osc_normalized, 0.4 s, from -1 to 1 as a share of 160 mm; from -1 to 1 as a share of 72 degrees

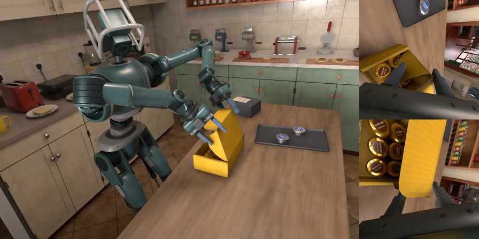R 524 -111 1045, 65 22 -73, 63 38 68, 62. L 528 85 1043, 63 -26 -73, 62 -40 68, 62. Base. Camera 779 -832 1512, -44 78 -45, 89 45 -10

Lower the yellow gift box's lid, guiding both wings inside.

[-0.160, 0.005, -0.103, -0.001, -0.123, 0.000, -0.07, -0.158, 0.004, -0.105, -0.001, -0.121, 0.000, -0.03, 0.000, 0.000, 0.000]
